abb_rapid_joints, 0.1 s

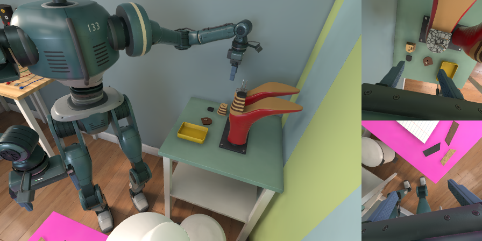R joints 53 50 -66 121 -113 97 -115, 370 -192 200, 0 0 -100, 0 -100 0, 110. L joints -47 58 71 97 69 -111 12, 192 640 287, 0 1 -100, 60 -80 -1, 73. Torso joints 448. Base. Camera 802 -69 731, -64 43 -64, 54 84 3
T_ROB_R: MoveAbsJ [52.5,49.6,-65.5,120.9,-112.9,97.0,-115.4], vmax, fine, tool0;
T_ROB_R: g_MoveTo 110.0;
T_ROB_L: MoveAbsJ [-47.0,57.6,71.3,97.2,69.0,-110.7,11.5], vmax, fine, tool0;
T_ROB_L: g_MoveTo 72.6;
Set_torso [447.7];
Set_base [0.0,0.0,0.0];

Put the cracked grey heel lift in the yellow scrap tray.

T_ROB_L: MoveAbsJ [-45.7,64.5,70.8,93.8,72.2,-112.4,14.8], vmax, fine, tool0;
Set_base [-0.2,0.0,0.0];
